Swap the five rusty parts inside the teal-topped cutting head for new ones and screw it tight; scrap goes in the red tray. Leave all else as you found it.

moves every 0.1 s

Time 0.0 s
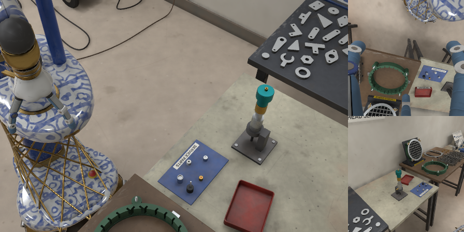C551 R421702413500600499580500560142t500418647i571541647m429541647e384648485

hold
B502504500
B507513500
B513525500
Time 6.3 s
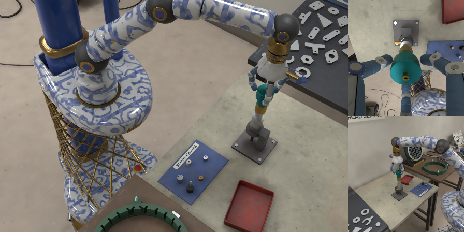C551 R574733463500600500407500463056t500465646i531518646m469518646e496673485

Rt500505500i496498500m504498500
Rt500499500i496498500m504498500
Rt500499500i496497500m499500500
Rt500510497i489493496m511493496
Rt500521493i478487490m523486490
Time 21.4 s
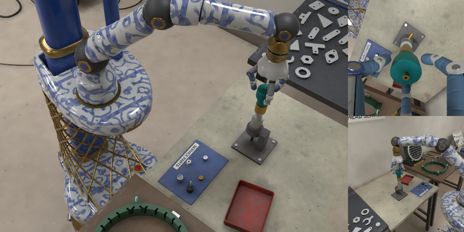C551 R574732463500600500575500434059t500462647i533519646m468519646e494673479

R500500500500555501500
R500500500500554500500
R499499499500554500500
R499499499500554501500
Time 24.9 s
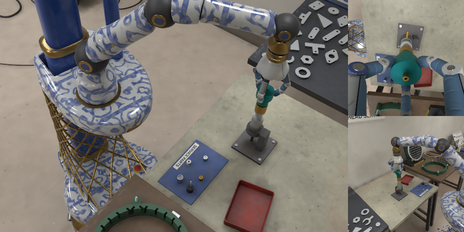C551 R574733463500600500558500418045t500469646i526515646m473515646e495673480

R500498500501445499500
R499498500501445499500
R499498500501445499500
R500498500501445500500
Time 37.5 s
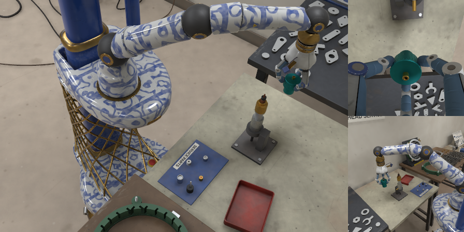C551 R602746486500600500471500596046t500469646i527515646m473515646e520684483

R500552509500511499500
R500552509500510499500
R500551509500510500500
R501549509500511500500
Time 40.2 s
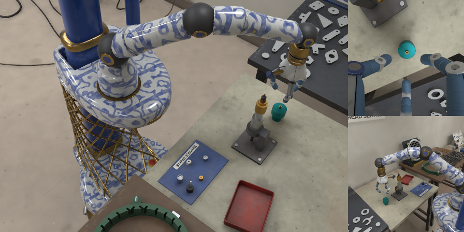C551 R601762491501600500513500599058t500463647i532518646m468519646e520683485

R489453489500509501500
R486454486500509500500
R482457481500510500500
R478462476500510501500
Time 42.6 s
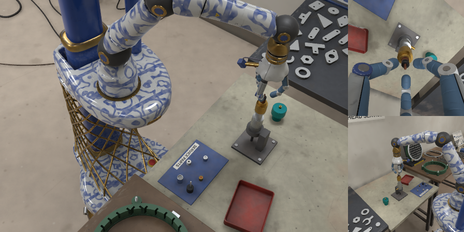C551 R574734463500600500561500579029t500477646i519512645m480511645e495663480

Rt500500501i501500501m500500501
Rt500507497i491495496m509495496
Rt500502500i499499500m501499500
R499500499t500503501i498499501m502499501
R498500498t500501502i500500503m500500503
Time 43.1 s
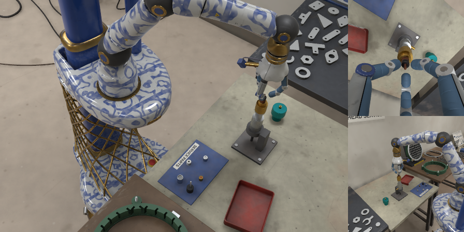C551 R574734463500600500561500579021t500481645i516509645m484509645e495663480

Rt500503501i498499501m502499501
Rt500505500i496498500m504498500
Rt500505500i495497500m505497500
Rt500505500
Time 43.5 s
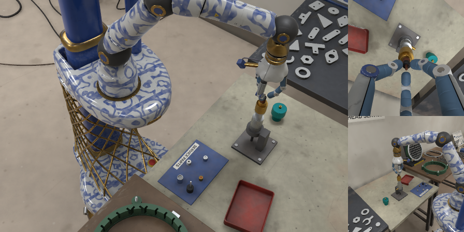C551 R574734462500600500561500579015t500486647i514508647m486508647e495663480

Rt500505500i496497500m505497500
Rt500505500i495497500m505497500
Rt500505500i495497500m505497500
Rt500505500i495497500m505497500
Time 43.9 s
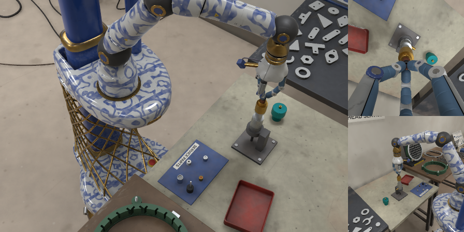C551 R574734462500600500561500579003t500491647i509505647m491505647e495663480

Rt500501499i498499499m502499499
Rt500504497i494497496m506497496
R500500500t500505497i492496495m508496495
Ri493496496m507496496
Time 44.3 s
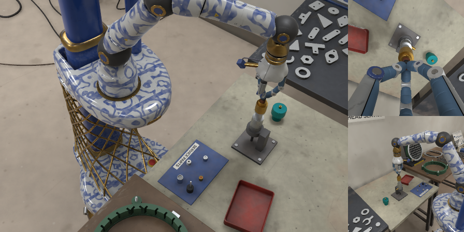C551 R574734462500600500561500579001t500492646i508504647m492504647e495663480

hold
R500498500
R500490500
R500481500
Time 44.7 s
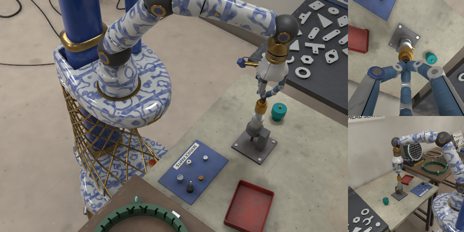C551 R574733462500600500561500579001t500493647i508504647m492504647e495662480

R500474500
R500471499
R500477497499499501500
R500487494497498501500
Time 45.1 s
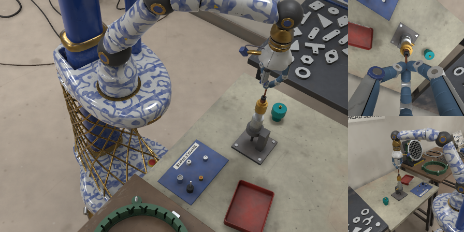C551 R574721462500600499560501580001t500493647i508504647m492504647e495662481

R501499486495498502500
R500510478494497503500
R500521469494497503500
R499528462494497503500
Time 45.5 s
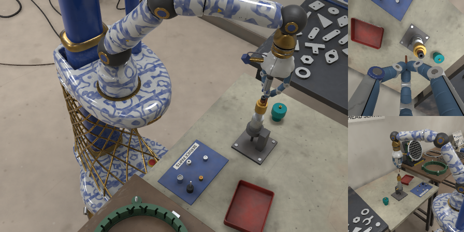C551 R574725452496600491557509582001t500493647i508504647m492504647e498665479

R499532459494497503500
R500534458494497503500
R500534458494497503500
R499535458493497503500
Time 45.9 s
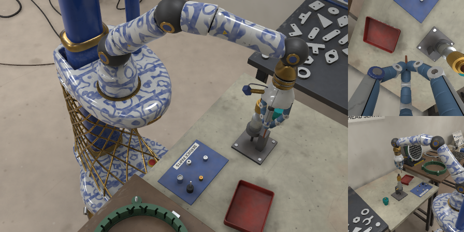C551 R574740434491598483552519583001t500493647i508504647m492504647e503671472

R499535459493496503500
R499535460494496503500
R500536460494497503500
R500537459493497503500
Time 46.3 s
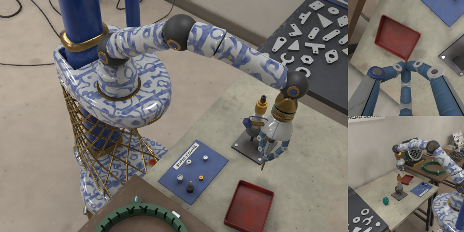C551 R573755416487596474547529583001t500493647i508504647m492504647e508681465

R500536461493497503500
R499535464494497503500
R500531471494497503500
R500527477493497503500
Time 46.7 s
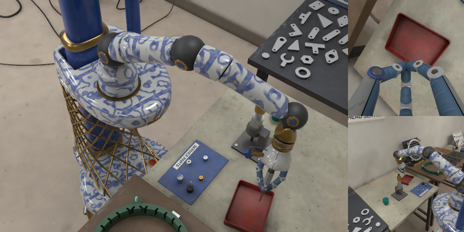C551 R573770400483592465541539583001t500493647i508504647m492504647e514693459

R500521485493497503500
R500516491494497503500
R500508496
hold
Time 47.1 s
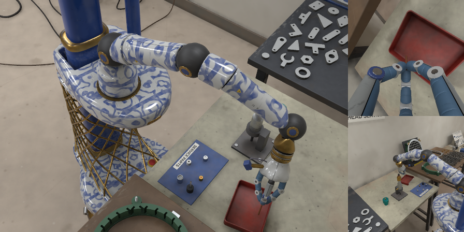C551 R573777395481588457536547581001t500493647i508504647m492504647e517698459

hold
hold
R502506496
R503513493
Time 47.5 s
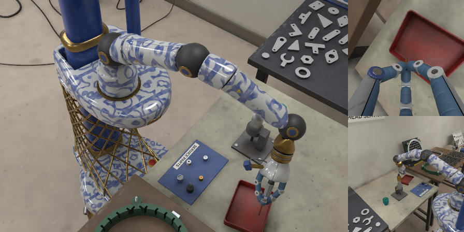C551 R573778394481588457536547581001t500493647i508504647m492504647e517699459

R503518495500499500500
R501517499
R500513500
R500510500
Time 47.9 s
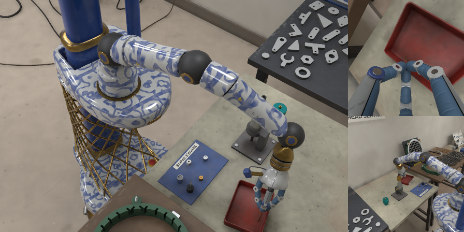C551 R574785393481588457535547581001t500493647i508504647m492504647e519704458

R500505500
hold
hold
Rt500503498i495498497m505498497
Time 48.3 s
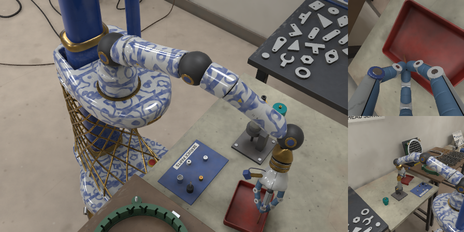C551 R574787393481588457535547581001t500493647i508504647m492504647e519705458

Rt500501499i498499499m502499499
Rt500499500i501500500m499500500
Rt500499500i501500500m499501500
Rt500498500i502501500m498501500
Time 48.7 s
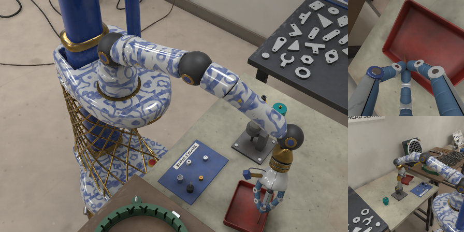C551 R574787393481588457535547581004t500492647i509505647m491505647e519705458

R500498500t500497500i502501500m498501500
R500489501500502499500t500494500i505503500m495503500
R500478503501505497500t500489500i509505500m491505500
R500469511502511494500i507505500
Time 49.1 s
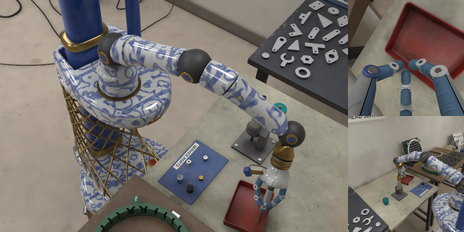C551 R574783393482589458538546580011t500487647i512506647m488507647e518702458

R500463520502517491500i505503500m495503500
R500460530502520490500
R499460536503521490500e485466512
R500461539504521490500
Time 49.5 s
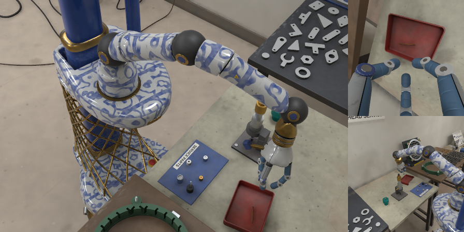C551 R574765406485593465566535566026t500479646i518510647m482510647e513688463

R500462540504521491500
R500463542504521492500
R500464542505521492500
R500464543505521492500
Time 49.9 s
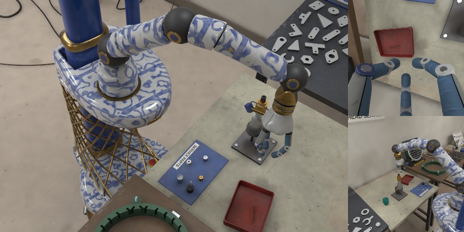C551 R574749424489596475588521543026t500479646i518510647m482510647e507676471

R500465543505521493500
R500466544506522494500
R500468544506522494500
R500473543506522495500
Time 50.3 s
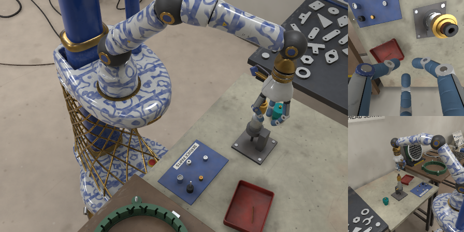C551 R574735443494599485599508514026t500479646i518510647m482510647e501667479

R500478541506522495500
R500486536506522496500
R500496529506521496500
R500509519506520497500
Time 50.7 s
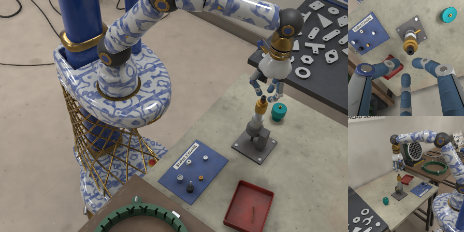C551 R574729459498600494598501482026t500479646i518510647m482510647e497662485

R500519510506517498500
R500521504504510498500
R500517501
R499509500
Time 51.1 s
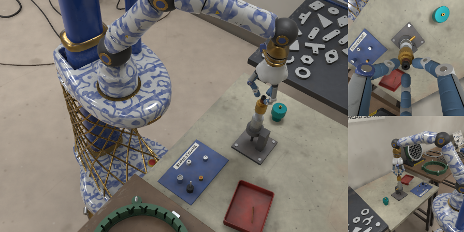C551 R574737463500600500594500466026t500479646i518510647m482510647e497662484

hold
hold
hold
Rt500505500i495497500m505497500
R500500500
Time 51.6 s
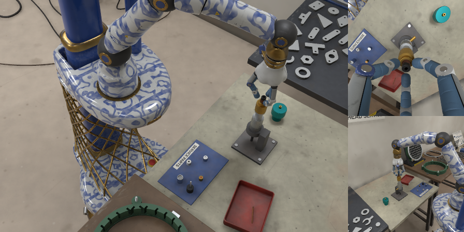C551 R574738462500600500594500466024t500480647i518510647m482510647e497662484

Rt500505500i495497500m505497500
Rt500505500i495497499m506497499
Rt500505500i495497499m505497499
R500500500t500501500i499500500m503498500
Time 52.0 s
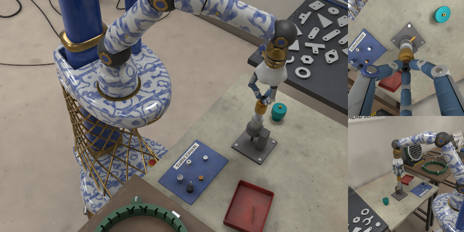C551 R574738462500600500594500466013t500486647i513507647m488507647e497662484

Rt500503498i495497497m505497497
Rt500506497i491495495m509495495
Rt500509495i488493493m512493493
Rm511494494
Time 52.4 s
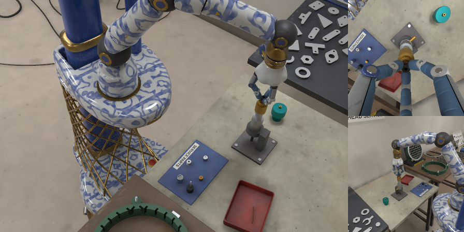C551 R574738462500600500594500466011t500486646i512507646m489506647e497662484

R500495500
R500488501
R497486502
R491489504500501500500
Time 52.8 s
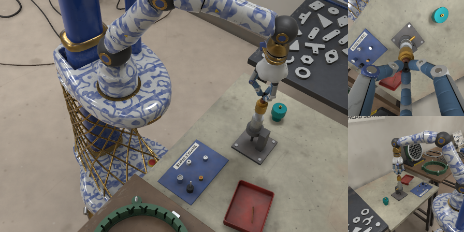C551 R574734463500600500594500466011t500487646i512507646m489507647e496661485

R484499507
R477511510500501501500
R472522513500501501500
R469530515500501500500
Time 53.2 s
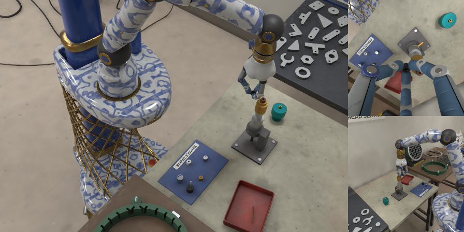C551 R566737466500600500594500465011t500487646i512507646m489507647e489657489

R468536515500502500500
R470541513
R475545511
R480547509500501500500
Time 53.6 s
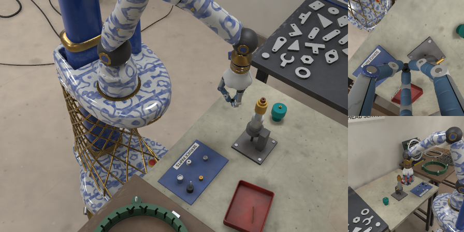C551 R552756473500600500593500463011t500487646i512507646m489507647e484654491

R484549507
R487550506500501500500
R491549505500502500500
R494547503
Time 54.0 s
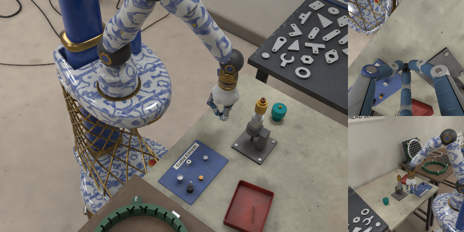C551 R547779475500600500592500461011t500487646i512507646m489507647e491658488

R496541502500501500500
R498534501i489494494m511493493
R499526501
R499519500
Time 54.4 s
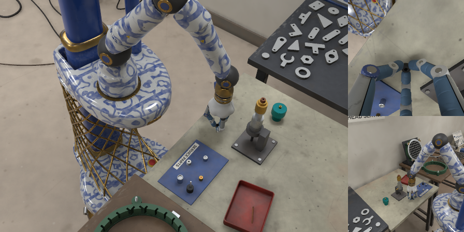C551 R546794476500600500592500460010t500487646i512507646m489506646e501665484

R499511500
R500504500
hold
hold
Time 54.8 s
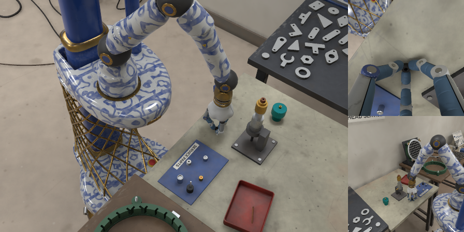C551 R545797476500600500592500460010t500487646i512507646m489506646e503666484

R500499500500501500500
hold
hold
Rt500504498i494497497m505497497
R500500500500499500500t500499500i499500500m501500500
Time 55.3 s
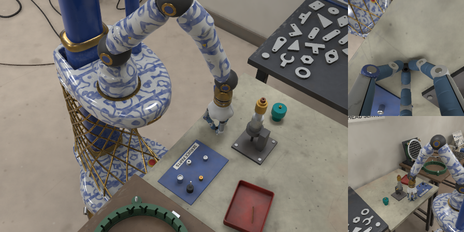C551 R546797476500600500591500460011t500486646i512507646m489506646e503666484

Ri501500500m499500500
Rt500499500i502501500m499501500
Rt500498500m498501500
R500498500500501500500t500497500i502502500
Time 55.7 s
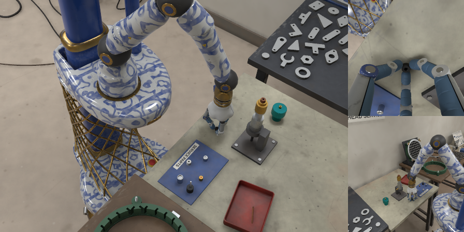C551 R546797476500600500592500460015t500484646i514508647m487507647e503666484

R500489500500502500500t500495500i504503500m495503500
R500477500500503500500
R500465500500509500500
R501455499500516500500
